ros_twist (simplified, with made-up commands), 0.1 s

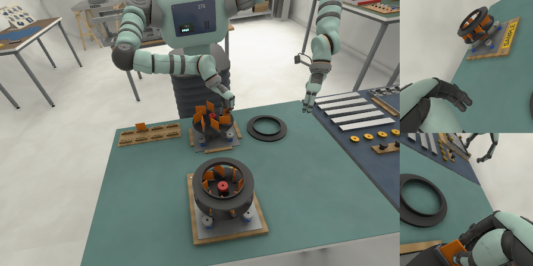R 414 66 122, 7 0 -100, 78 63 5, 0, tips 13 33 105, 20 46 105, 4 44 106. L 530 331 173, 0 0 -100, -87 50 0, 46, tips 13 -10 104, 20 -68 105, 6 -69 105. Base. Camera 1099 -88 644, -74 3 -67, 13 99 -10

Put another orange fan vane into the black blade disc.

right_twist: {linear: {x: 0.000, y: 0.000, z: 0.009}, angular: {x: 0.00, y: 0.00, z: 0.00}}
right_gripper: {position: 0.002}
right_thumb: {thumb_x: 0.001, thumb_y: -0.014, thumb_z: 0.002}
right_index: {index_x: 0.001, index_y: 0.012, index_z: 0.002}
right_middle: {middle_x: -0.004, middle_y: 0.013, middle_z: 0.002}
left_twist: {linear: {x: 0.000, y: 0.000, z: 0.000}, angular: {x: 0.00, y: 0.00, z: 0.00}}
left_gripper: {position: 0.046}
left_thumb: {thumb_x: 0.000, thumb_y: 0.000, thumb_z: 0.000}
left_index: {index_x: 0.000, index_y: 0.000, index_z: 0.000}
left_middle: {middle_x: 0.000, middle_y: 0.000, middle_z: 0.000}
cmd_vel: {linear: {x: 0.000, y: 0.000}, angular: {z: 0.00}}
